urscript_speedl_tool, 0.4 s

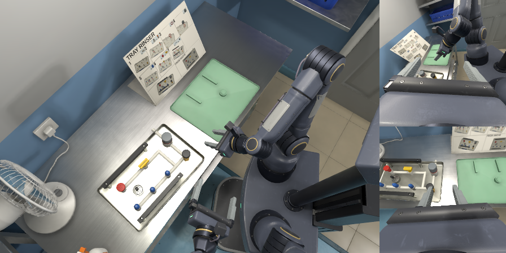R 109 997 382, -61 69 40, 55 0 84, 49. L 100 840 146, 28 34 90, 86 34 -39, 110. Camera 1217, 2 92 40, 100 -2 0

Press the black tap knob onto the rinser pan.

halt
